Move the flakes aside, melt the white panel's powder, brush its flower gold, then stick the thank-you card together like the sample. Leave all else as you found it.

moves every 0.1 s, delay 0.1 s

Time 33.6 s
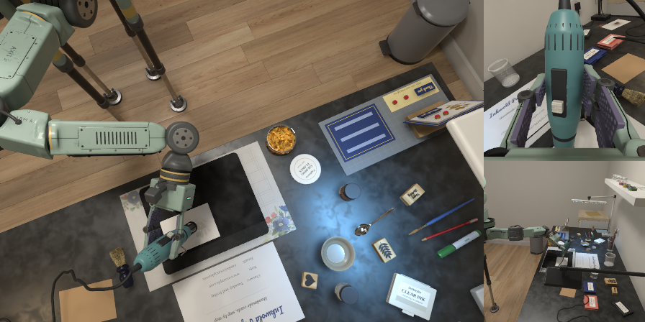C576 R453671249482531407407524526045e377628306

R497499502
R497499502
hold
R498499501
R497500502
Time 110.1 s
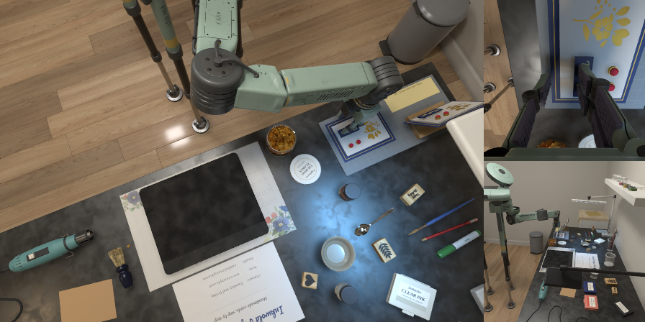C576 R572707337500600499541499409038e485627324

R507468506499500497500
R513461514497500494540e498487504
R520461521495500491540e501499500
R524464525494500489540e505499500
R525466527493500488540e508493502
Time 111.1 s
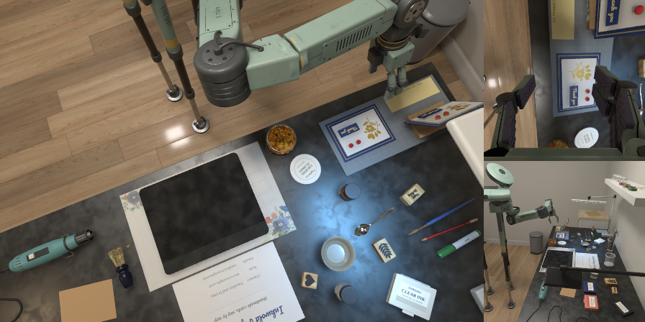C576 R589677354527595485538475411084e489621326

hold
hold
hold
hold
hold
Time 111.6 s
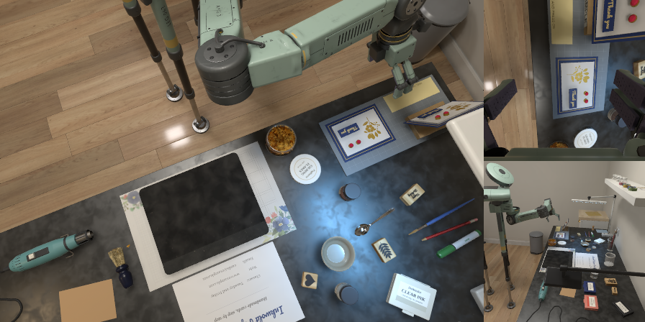C576 R589676355529594484537474411120e490620327

hold
hold
hold
hold
hold
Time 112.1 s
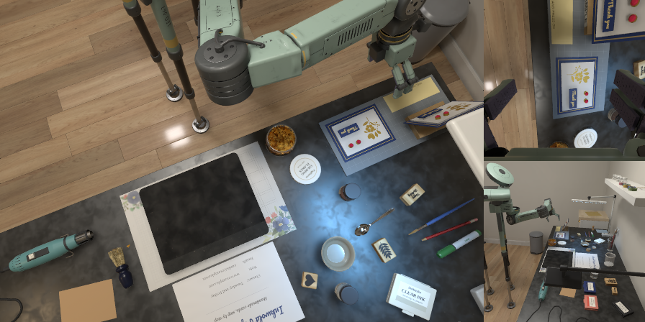C576 R589676355529595484537474411120e490620327

hold
hold
hold
hold
hold
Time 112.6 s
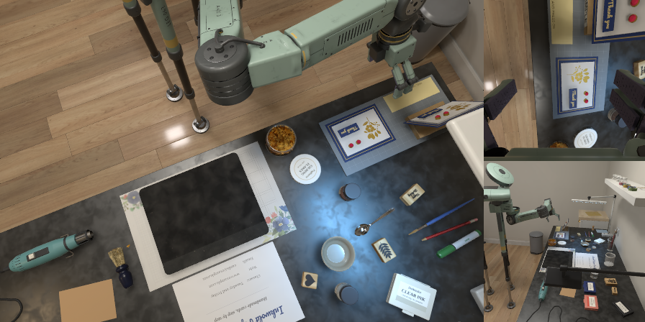C576 R589676355529595484537474411120e490620327

hold
hold
hold
hold
hold
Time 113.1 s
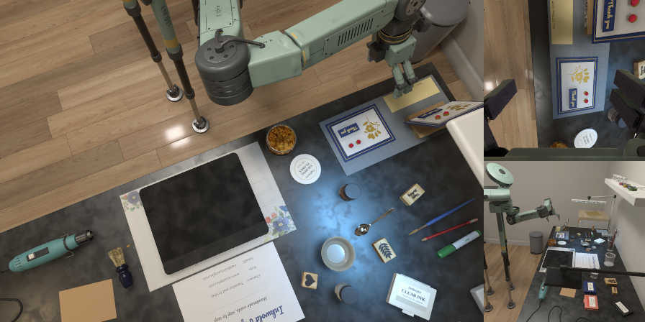C576 R589676355529595484537474411120e490620327

done
